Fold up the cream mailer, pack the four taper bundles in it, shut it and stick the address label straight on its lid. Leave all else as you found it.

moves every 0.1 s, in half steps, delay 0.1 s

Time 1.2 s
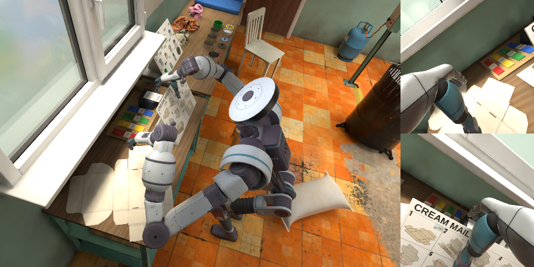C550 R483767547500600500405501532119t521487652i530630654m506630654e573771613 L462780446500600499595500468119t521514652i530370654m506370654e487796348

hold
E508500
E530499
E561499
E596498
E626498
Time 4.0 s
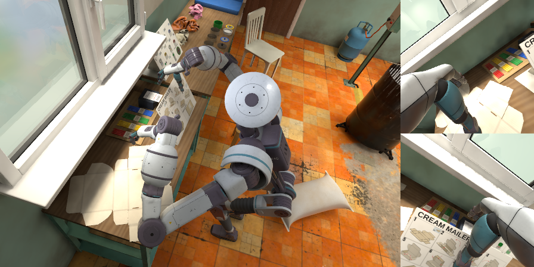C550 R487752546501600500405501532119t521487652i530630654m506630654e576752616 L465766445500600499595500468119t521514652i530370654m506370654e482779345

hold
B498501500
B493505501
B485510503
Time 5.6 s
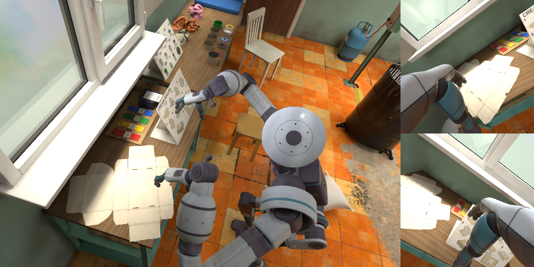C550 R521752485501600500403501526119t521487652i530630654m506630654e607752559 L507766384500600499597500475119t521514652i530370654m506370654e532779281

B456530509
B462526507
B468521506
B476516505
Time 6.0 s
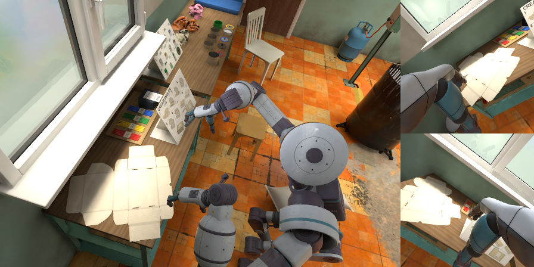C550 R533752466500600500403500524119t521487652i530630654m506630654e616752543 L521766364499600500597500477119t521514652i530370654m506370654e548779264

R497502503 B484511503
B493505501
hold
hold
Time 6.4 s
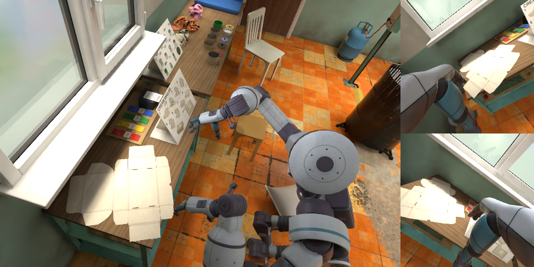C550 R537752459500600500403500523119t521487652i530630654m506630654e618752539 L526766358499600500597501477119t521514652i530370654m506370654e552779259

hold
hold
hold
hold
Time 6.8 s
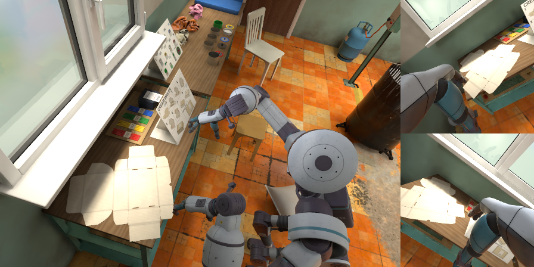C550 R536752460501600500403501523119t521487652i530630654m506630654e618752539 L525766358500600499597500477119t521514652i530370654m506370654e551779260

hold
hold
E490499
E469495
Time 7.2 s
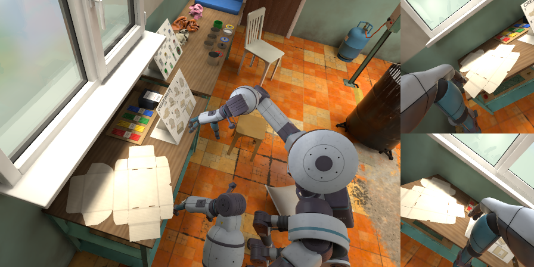C550 R536752460501600500403501523119t521487652i530630654m506630654e618752539 L525766358500600499597500478119t521514652i530370654m506370654e552779260

E438490
E406485
E376480
E353476
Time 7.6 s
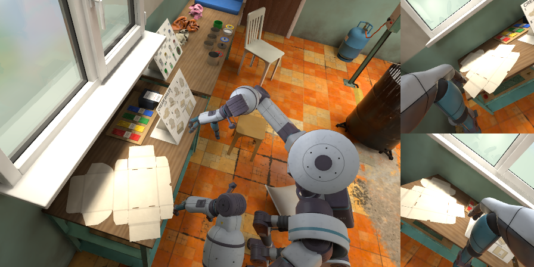C550 R536752460501600500403501523119t521487652i530630654m506630654e618752539 L525766358500600499597500478119t521514652i530370654m506370654e552779260

E338474
E332473
E335473
E348475
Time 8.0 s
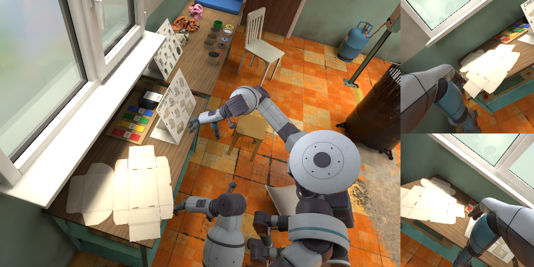C550 R536752460501600500403501523119t521487652i530630654m506630654e618752539 L525766358500600499597500478119t521514652i530370654m506370654e552779260

E369478
E397483
E431489
hold
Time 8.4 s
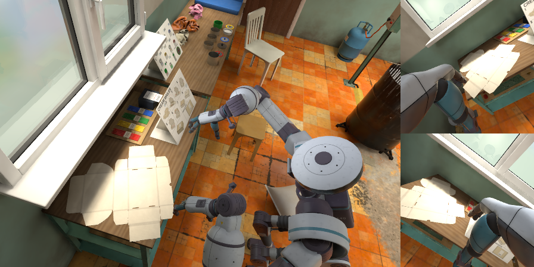C550 R536752460501600500403501523119t521487652i530630654m506630654e618752539 L525766358500600499597500478119t521514652i530370654m506370654e552779260

hold
hold
hold
hold
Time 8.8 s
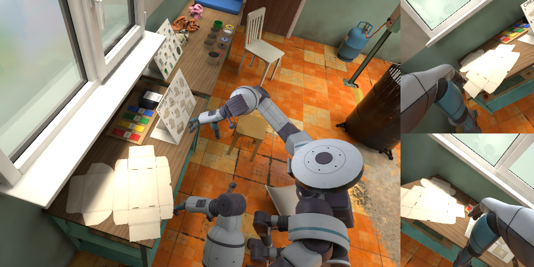C550 R536752460501600500403501523119t521487652i530630654m506630654e618752539 L525766358500600499597500478119t521514652i530370654m506370654e552779260

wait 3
R500502496497500499500
R500504489493500499500
R498508484488500498500e503502501
R497512477483500496500e509500505
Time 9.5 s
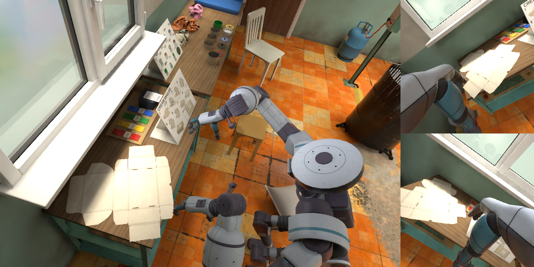C550 R536753458502600496403502523119t521487652i530630654m506630654e618752539 L525766358500600499597500478119t521514652i530370654m506370654e552779260

R500516470478500494500e508502503
R501516461472500494500e507504501
R500516454466500492500e510508504
R503516449461502490500e510508502
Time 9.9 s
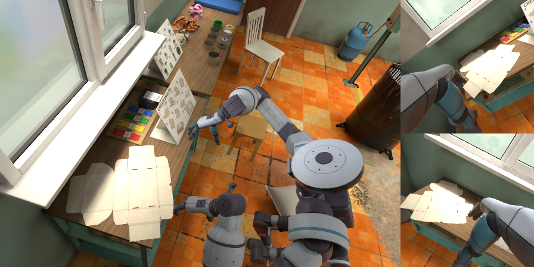C550 R537756450506597478403511522119t521487652i530630654m506630654e620753540 L525766358500600499597500477119t521514652i530370654m506370654e552779260

R504514442455504486500e513510505
R506508437450508484500e513510505
R505502435444510480500e516512506
R507494434438512476500e521514509
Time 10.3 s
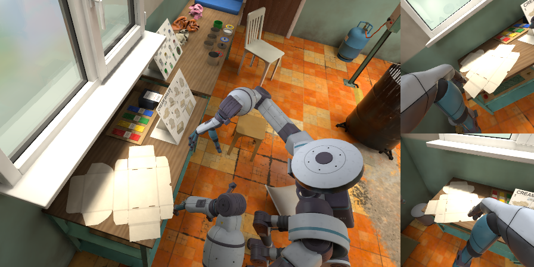C550 R539757436516584447406530519119t521486652i530630654m506630654e621754540 L525766358500600499597500477119t521514652i530370654m506370654e552779260

R505486435434516471500e521516509
R502474438430520466500e520514507
R497464445426524462500e523514508
R488452455423528456500e523512508
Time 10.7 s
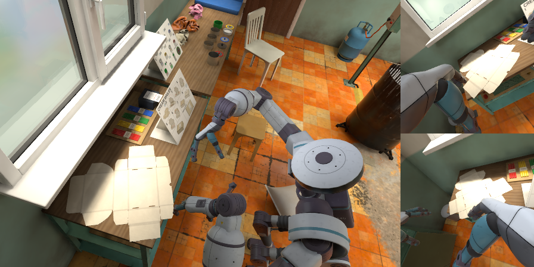C550 R540751421522546414419558510119t521486652i530630654m506630654e625757542 L525766358500600499597500478119t521514652i530370654m506370654e552779259

R479446470421530451500e525514509
R466440486417534446500e527514508
R454438504414536440500e527516508
R440440523415538436500e525516507
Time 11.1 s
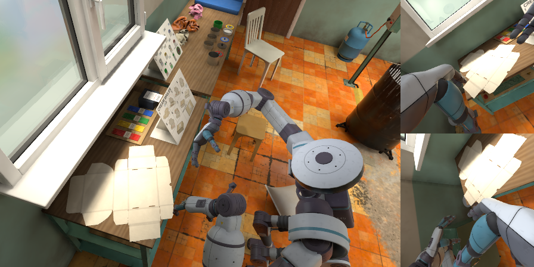C550 R533737417506487401447584486119t521486652i530630654m506630654e629759543 L525766358500600499597500477119t521514652i530370654m506370654e552779259

R425448544413540432500e527514508
R413460562411542427500e524516505
R408472575410542425500e519516503
R409482577410538425500e512512502
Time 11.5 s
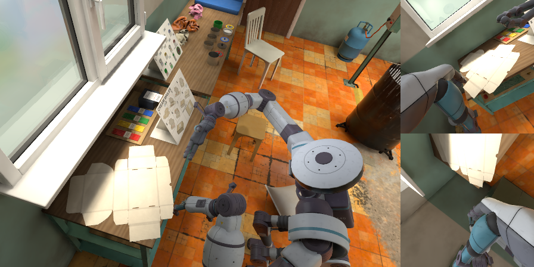C550 R514726428461442428482581445119t521486652i530630654m506630654e633762544 L525766358500600499597500478119t521514652i530370654m506370654e552779260

R413492567411534427500e500506500
R419502551412530428500
R427514537414526430500
R435526531415524431500
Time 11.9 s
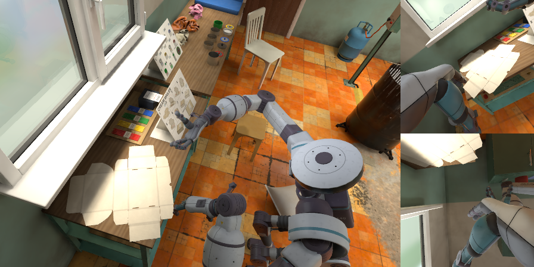C550 R495726441420445477499540408119t521486652i530630654m506630654e631764543 L525766358500600499597500478119t521514652i530370654m506370654e551779260

R441536531418524432500
R450546536418524432500
R460548538421526435500
R470550543423526439500e484502494
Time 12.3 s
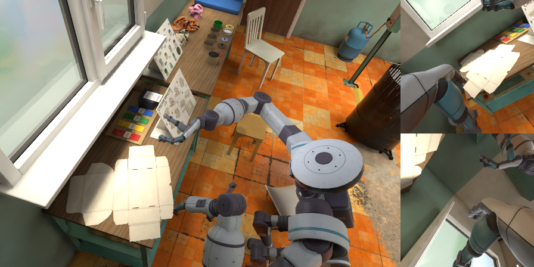C550 R484736450402487512490487401119t521486652i530630654m506630654e626766541 L525766358500600499597500478119t521514652i530370654m506370654e551779260

R481550543424528443500e487500495
R490550539428528446500e490502496
R498552531431528449500e486504493
R506554526435530449500e487500495
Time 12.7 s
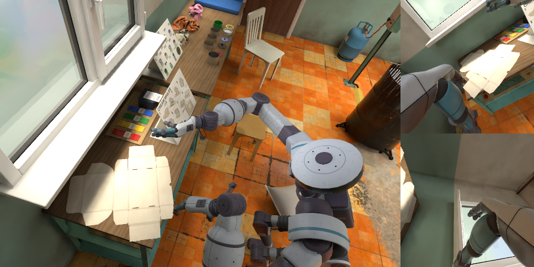C550 R481749458410536524460452422119t521486652i530630654m506630654e623766540 L525766358500600499597500478119t521514652i530370654m506370654e552779260

R512556519439530452500e490502496
R519552514445528456500
R523550508451526460500
R526546504456526462500
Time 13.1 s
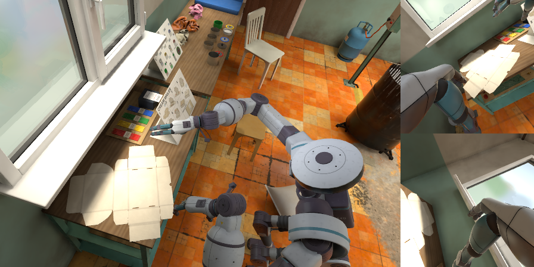C550 R485761461432571519430445454119t521486652i530630654m506630654e622767539 L525766358500600499597500478119t521514652i530370654m506370654e552779259

R527540502461524464500
R526536500465522469500e492496497
R526532500471520471500
R525526498477520475500
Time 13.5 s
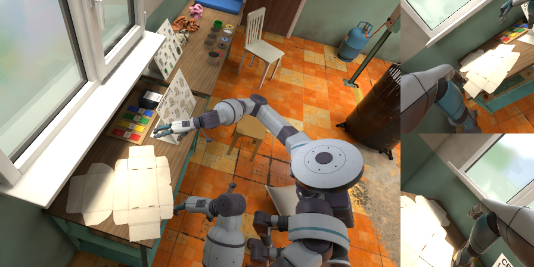C550 R492770461453588508413455480119t521486652i530630654m506630654e620767538 L525766358500600499597500478119t521514652i530370654m506370654e552779259

R523522497480516478500
R520518496483514481500
R516514498488510486500
R512510497491508489500
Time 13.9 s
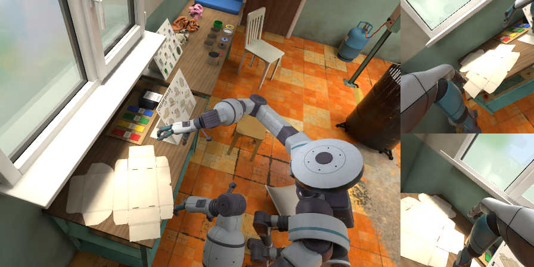C550 R496774460466594501406466494119t521486652i530630654m506630654e619768538 L525766358500600499597500478119t521514652i530370654m506370654e552779259

R508506499
R504502500497502497500
hold
hold
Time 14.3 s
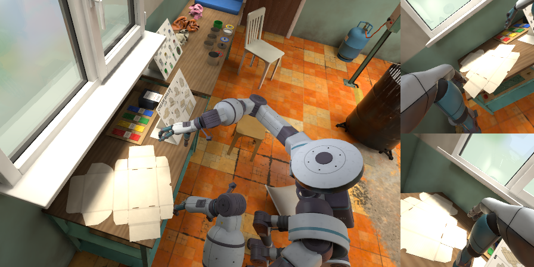C550 R498775460469595498405469497119t521486652i530630654m506630654e619768538 L525766358500600499597500477119t521514652i530370654m506370654e552779259

R492502501 L494502500
R460510502t500503501i500497501m500496500 L458516502502504506500t500497501i500503501m500504500e520478464
R421522503t500507501i500493501m500493500 L418530506504508509500t500493501i500507501m500507500e533462439
R399528503t500510501i500490501m500490500 L393540503505510511500t500490501i500510501m500510500e534478447
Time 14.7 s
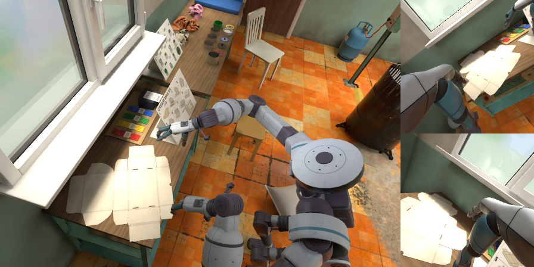C550 R490777460469595498405469497116t522490653i530626655m506626654e614769535 L518769359497600500597503475116t522510653i530374655m506374654e555775254

R394530505502502499500t500511500i500490500m500489500 L389542505507512512500t500489500i500510500m500510500e526510470
R396528506t500510500i500491500m500489500 L392542506508512514500t500490500i500509500m500511500e522526484
R396528506t500510500i500490500m500489500 L392540506508512514500t500490500i500510500m500511500e516542498
R398526505t500510500i500490500m500490500 L391540504508510514500t500490500i500510500m500511500e511544506
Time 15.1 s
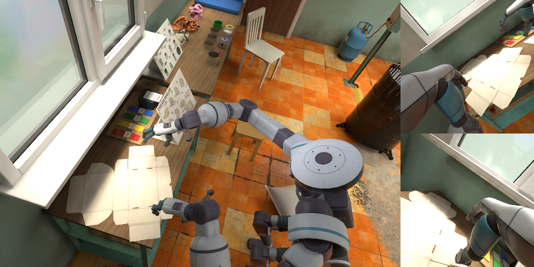C550 R469783461471596499404470497089t522503653i530612655m506612654e601771526 L495777360490599504594511467089t522497653i530388655m506388654e558778251

R396528506t500506500i500490500m500495500 L391544504508510514500t500494500i500510500m500510500
R396528504t500505500i500496500m500495500e438504450 L391542504508510514500t500495500i500504500m500505500
R396526506t500504500i500497500m500495500e439500447 L391542504506512515500t500496500i500503500m500503500
R398526505502502504500t500504500e439498443 L391542504506512515500t500496500
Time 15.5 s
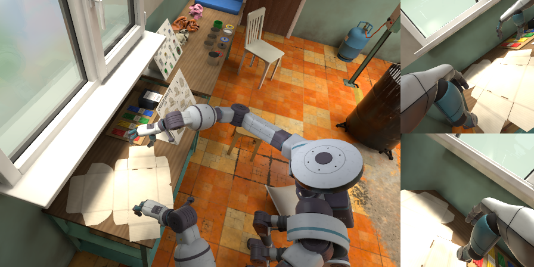C550 R448788462471596499404471497073t522511653i530604655m506604654e588772516 L473785360482598508590520460072t522489653i530396655m506396654e558785254

R398528505t500506500i500495500m500498500e437500437 L392542506506510515500t500496500i500503500m500503500
R398528505t500501500i500499500e437496433 L392542506508510514500t500499500i500501500m500501500
R401534507e440496430 L396548506508510514500t500496500i500502500m500502500
R420550510 L416560507t499500500i500499500m500499500
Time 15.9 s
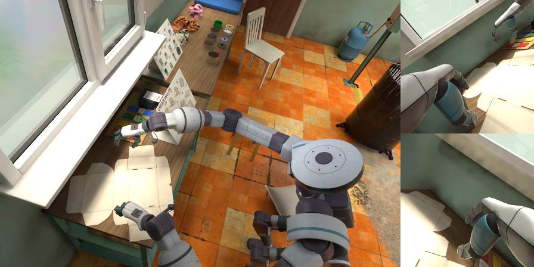C550 R428794463470595499405470498068t522514653i530602655m506603654e575771502 L451794361476596514584528454067t522486653i530398655m506398655e556790260

R439572510 L439576510t500501500
R452584514 L452584514t500502500i500499500m500499500
R458580513 L456582514
R473554509 L471554508
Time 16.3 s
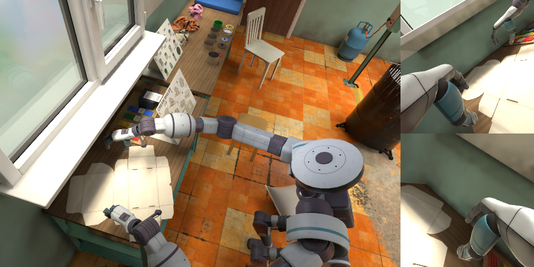C550 R417809465470595499405470498069t522514653i530602655m506603654e569775491 L440809364474595515584530454068t521486653i530398655m506398654e555796266

L488522503
hold
hold
Le500494494
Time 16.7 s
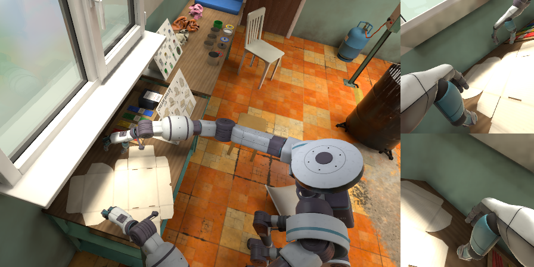C550 R416812465469595500405469498069t522514653i530602655m506603654e569776490 L439812364473595515583531454068t521486653i530398655m506398654e555797267

Le496474484
L498500501e492454475
R500498500 L501496502501500502500e491444473
Le491442473
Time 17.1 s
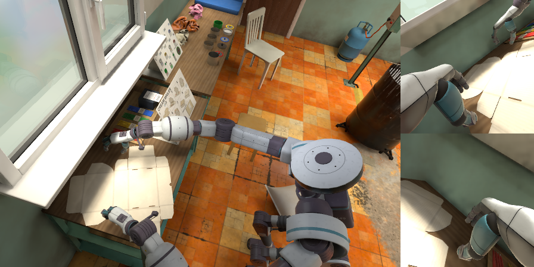C550 R415812465469595500405469498069t522514653i530602655m506603654e569776490 L439812364473595515583531454068t521486653i530398655m506398654e554790263

Le493442477
Le492444482
L498500501e491444484
Le490444487
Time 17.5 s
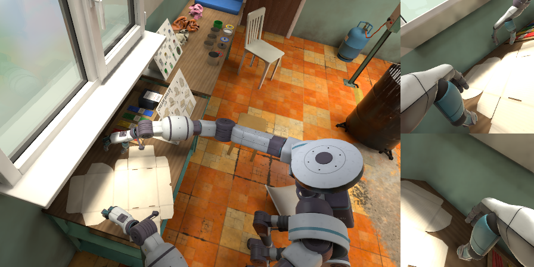C550 R415812465469595500405469498069t522514653i530602655m506603654e569776490 L439812364473595515583531454068t521486653i530398655m506398654e552778259

L501498502e493446488
Le494446490
Le491446495
L500500500e490444498
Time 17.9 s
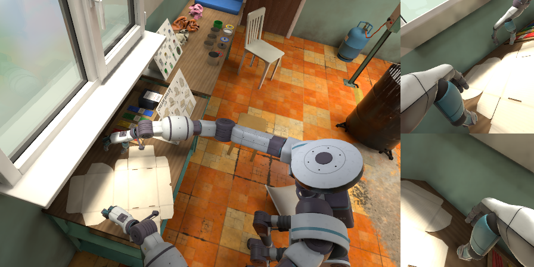C550 R415812465469595500405469498069t522514653i530602655m506603654e569776490 L439812364473595515583531454068t521486653i530398655m506398654e550768257

Le494448496
L500500500e493450499
Le494450500
Le493448503
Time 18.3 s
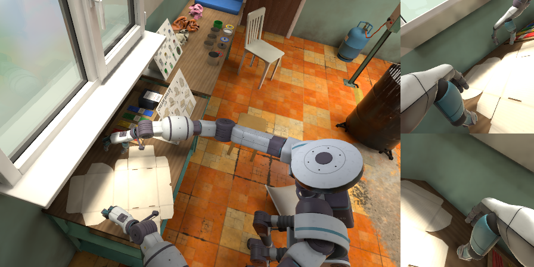C550 R415812465469595500405469498069t522514653i530602655m506603654e569776490 L439812364473595515583531454068t521486653i530398655m506398654e549757256

Le493448505
Le495458504
hold
hold
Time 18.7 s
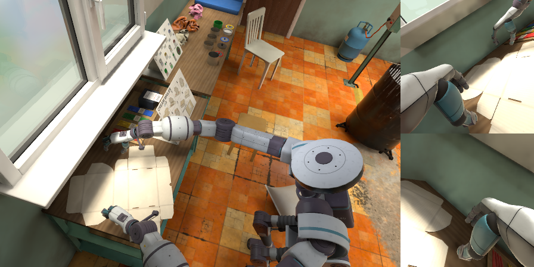C550 R415812465469595500405469498069t522514653i530602655m506603654e569776490 L439812364473595515583531454068t521486653i530398655m506398654e548749257

L500502500
hold
hold
R503520503500504500500 L494520507500504500500
R507538506500506500500e509514505 L489540511500506500500
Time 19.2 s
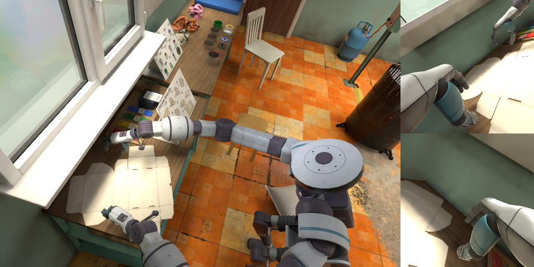C550 R416813465469595500405469499069t522514653i530602655m506603654e569777490 L438813364473595515583531454068t521486653i530398655m506398654e548750257

R509552507 L488550514
R509542505500504500500 L491542515500504500500
R509532501 L500532511
R507522497 L504522505
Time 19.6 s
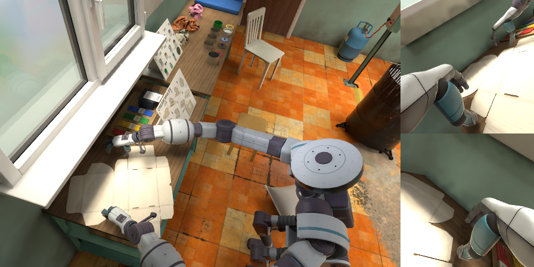C550 R417822466469595501405469502069t522514653i530602655m506603654e571781491 L437822367474595516581531451068t521486653i530398655m506398654e546753261

R505514496 L503512501
R501508497 L501508502
L498508501
R498510501 L498508501
R497512499 L498510501
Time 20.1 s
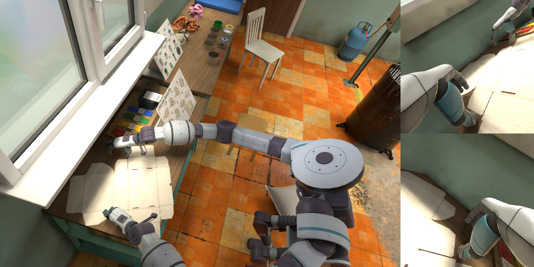C550 R418823466469595501405469502067t521515653i530602655m506603654e571782491 L437823367474595516582531451068t521486653i530398655m506398654e546755261

R497514499
R497516499 L498512501
R498516501t501497501 L498514501
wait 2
Rt502495500
Rt502494500 Lt501502501
